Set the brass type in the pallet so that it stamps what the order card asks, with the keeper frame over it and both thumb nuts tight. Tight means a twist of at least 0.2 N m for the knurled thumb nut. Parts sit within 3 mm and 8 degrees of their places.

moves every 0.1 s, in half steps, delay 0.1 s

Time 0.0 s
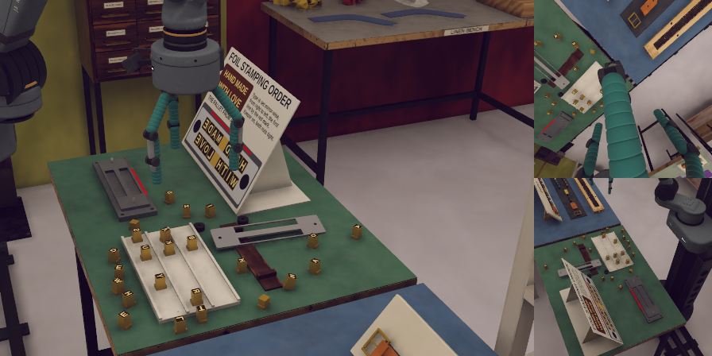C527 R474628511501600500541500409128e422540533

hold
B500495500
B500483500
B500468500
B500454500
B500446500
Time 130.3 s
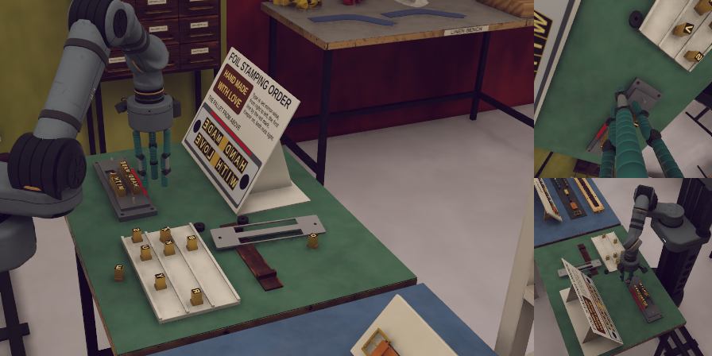C527 R442696625501600501513501401035e428591577

R612500437500526498500
R613500441500528498500
R616500444501528498500
R618500445501528498500
R619500447501528498500
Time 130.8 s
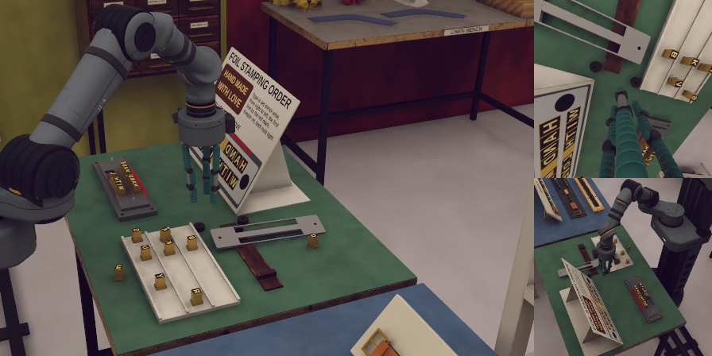C527 R473696609502600501487501401035e443593566

R618500452501528496500
R618502454501526496500
R621500457501526498500
R624500460501528498500
R619504464501526496500
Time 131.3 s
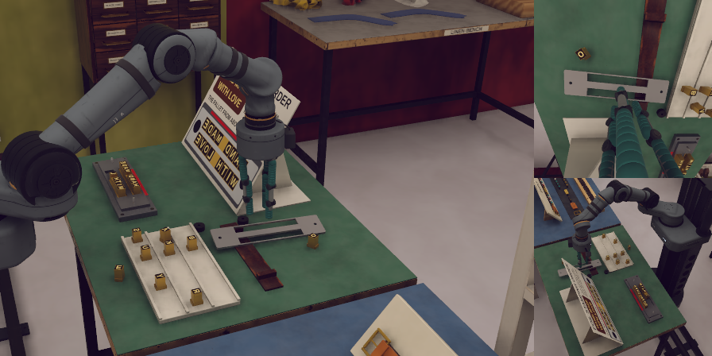C527 R502696597503600502465503406035e461601561

R610508468501524496500
R585514477501518496500e549568506
R551520489499512496500
R524518498
hold
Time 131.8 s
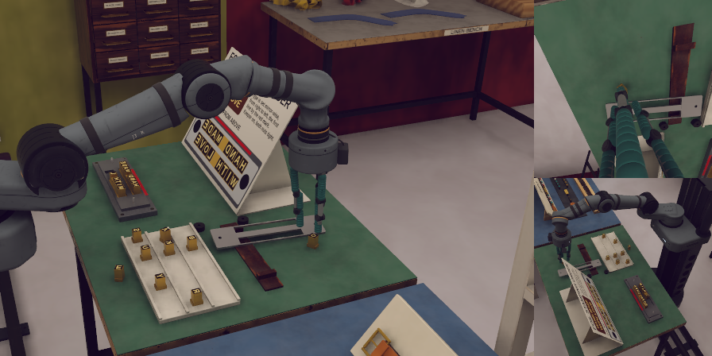C527 R530698589504600502446504416035e475617562

hold
R502500500502500500500
R500500500
R500500500
R500502502
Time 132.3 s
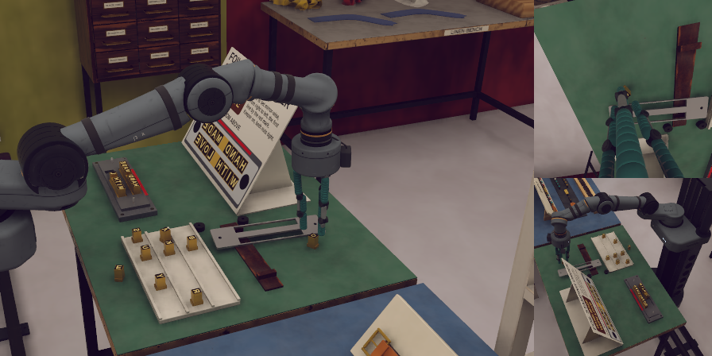C527 R532700588505600502445505417035e476618562

R500508500
R502520500500502500500
R502532500
R502534500500502498493
R502524500
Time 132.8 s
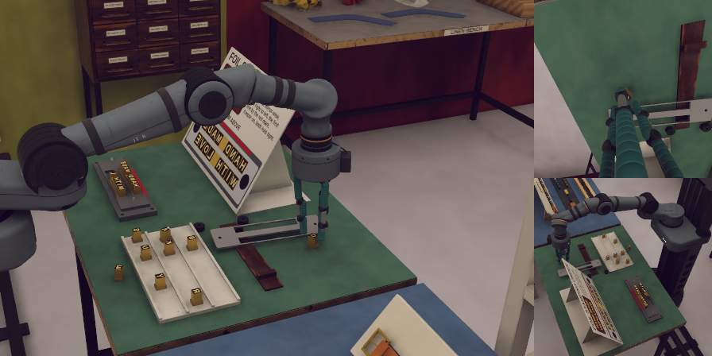C527 R532703588505600502444505417035e476620562

R500512500500500500484
hold
hold
hold
R497494503500498500494
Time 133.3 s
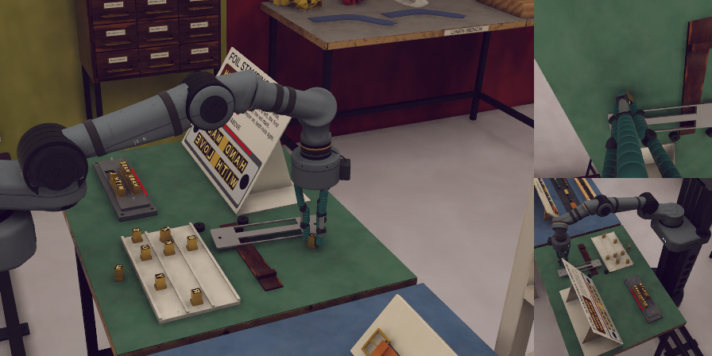C527 R532707588506600502444505418021e476622562

R487484505
R462464512500492500500
R429440522500484500505
R401436531500478502500
R382456538499476504500
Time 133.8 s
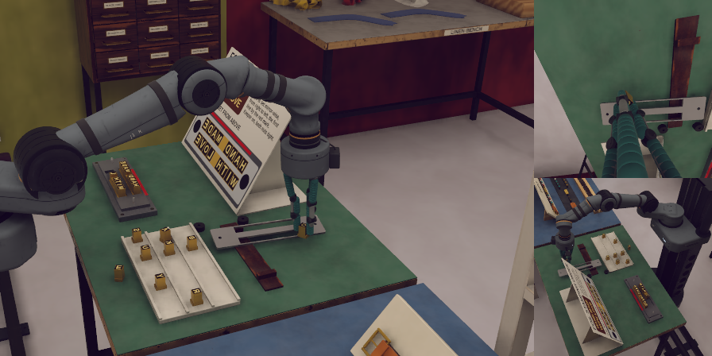C527 R524700591506600502449505414020e470612561

R376482541497474505500
R377496545499472504500
R378498549499472504500
R379498551499474504500e441478521
R380500555499472504500
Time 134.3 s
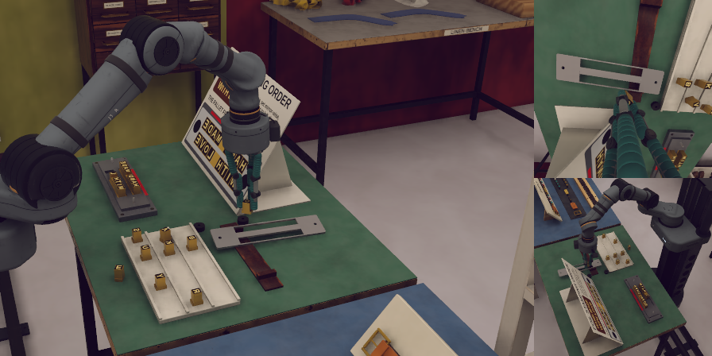C527 R492694602505600503472504404020e452595562

R382500556499472504500
R383500560501472504500
R386500562500474502500
R386500564500474502500
R389498565500472502500
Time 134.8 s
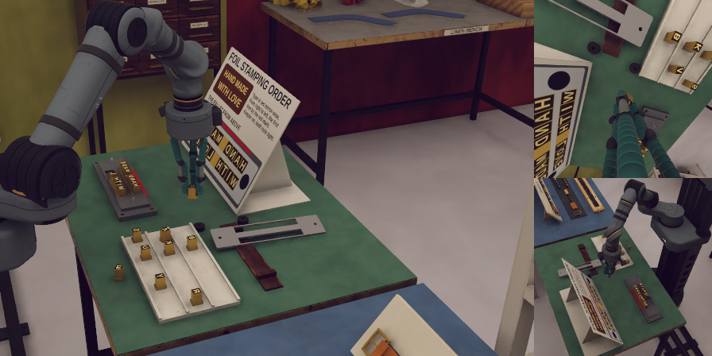C527 R463694615502600503494504400020e436591570

R390500569500472502500
R390500571500474502500
R391500575500474502500
R393500576500472502500e452520553
R399500575500474502500
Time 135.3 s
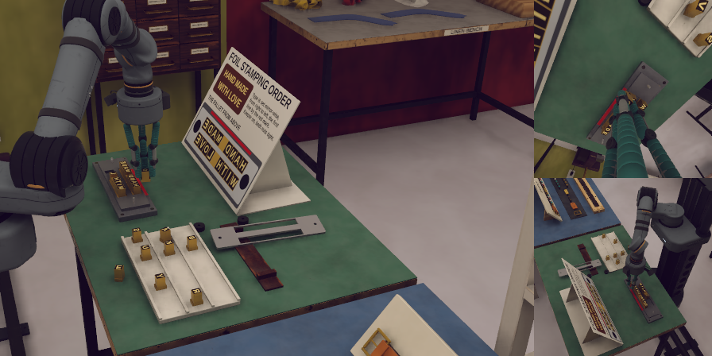C527 R429694636500600504522504402020e422591583

R408500569503476503500
R431504554503482503500
R459508533502490501500
R483506515502496500500
R495502503
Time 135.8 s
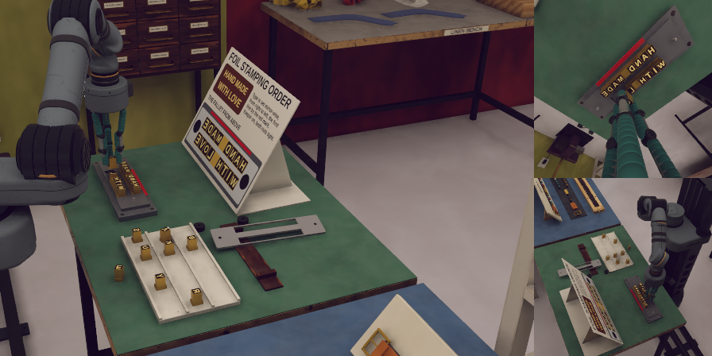C527 R408695651498600504540504408020e411596595

hold
hold
hold
R502502500
R502506500
R502516500
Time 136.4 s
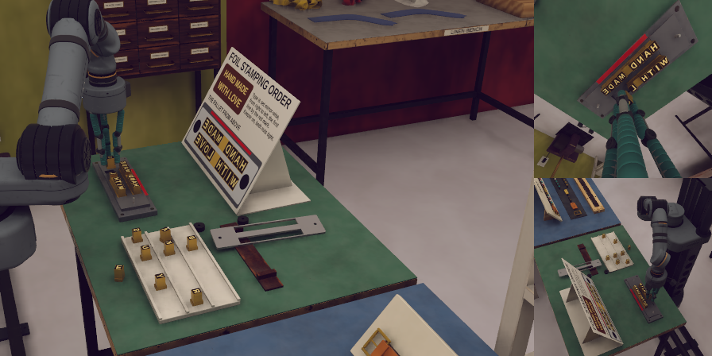C527 R407695652498600504540505409020e411597596

R501522498
R501524498
R501522498
R501518498
R500514498
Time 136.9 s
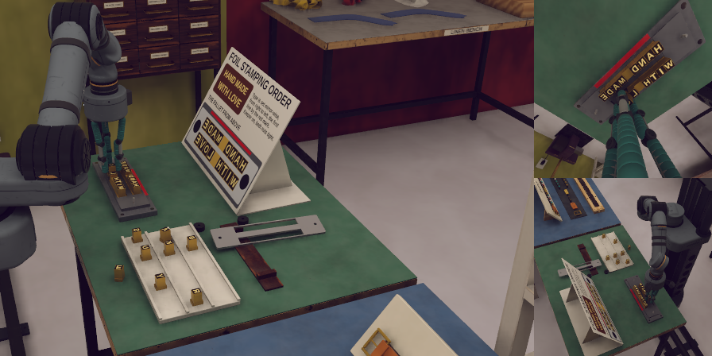C527 R408701651498600504540505409020e411599597

R500512498
R501510496
R501506498
hold
hold
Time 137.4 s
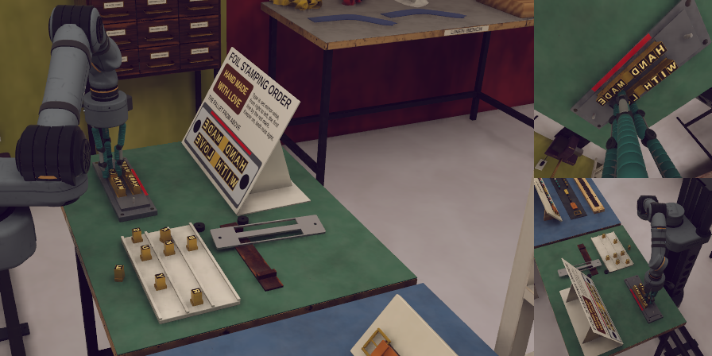C527 R408704651499600505540505409020e411601597

R500502500500500500514
R500502500500500500505
hold
hold
R500492500
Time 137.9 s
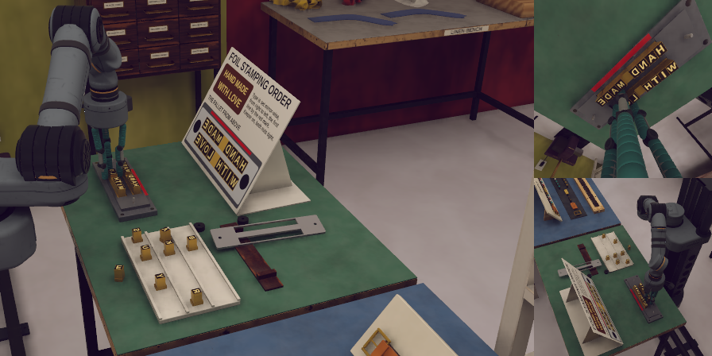C527 R408704651499600504540505409025e411601597

R500482500
R501472498
R503464495
R512468483500496500500
R527482458498492500500
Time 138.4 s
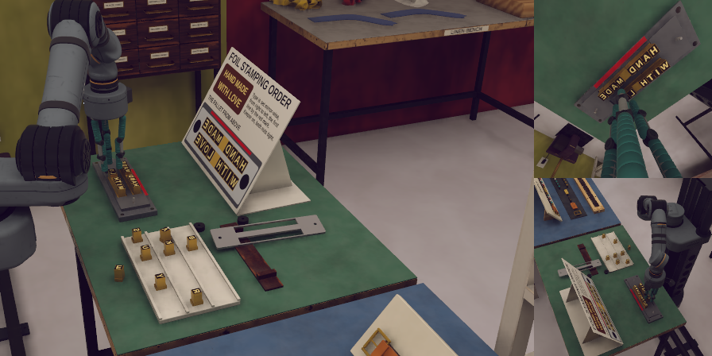C527 R409698650499600505541505409025e411598595

R543496432498488500510
R556500410498486499500
R562498396498484499500
R566498393496484499500
R568500392496484501500
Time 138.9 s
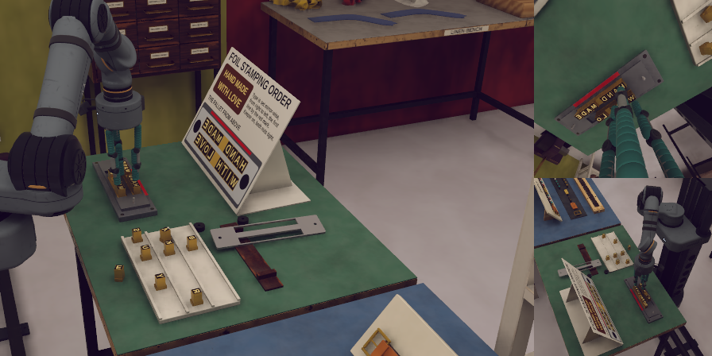C527 R422696628499600504552504415035e417590580

R566500395496482501500e528484425
R566500393496482499500e524484424
R565500391496484499500
R563500399496486499500
R556500412496486499500
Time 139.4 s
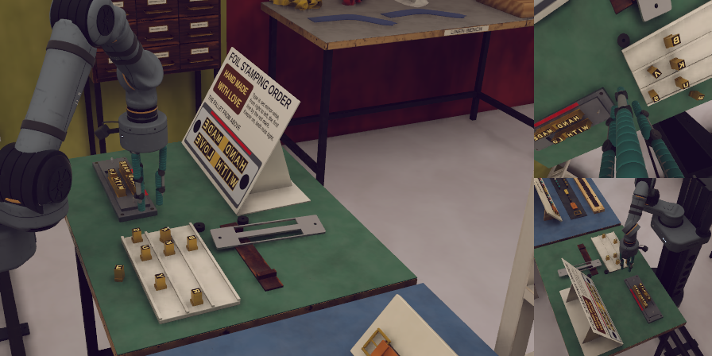C527 R441696599499600502565502424035e425584560

R543502432498490499500
R525504459498494499500
R512506481
hold
hold
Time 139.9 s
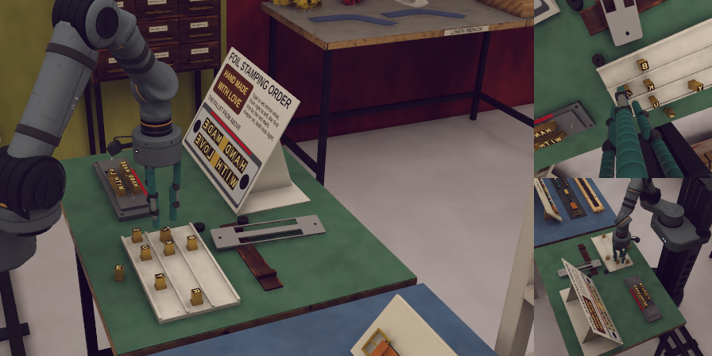C527 R449697587500600500570500428035e429582550

hold
R502500500500498500500
R503500497
R505506495
R503514495500498500500
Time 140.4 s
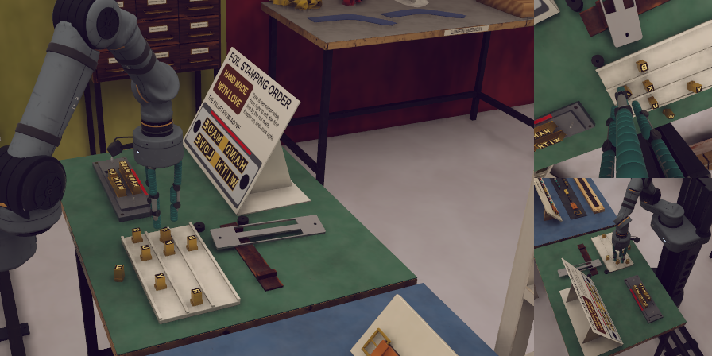C527 R449697586500600500570500429035e429582551

R501530498
R500540500500500500493
R500534500
R500520500500500500484
R500508500
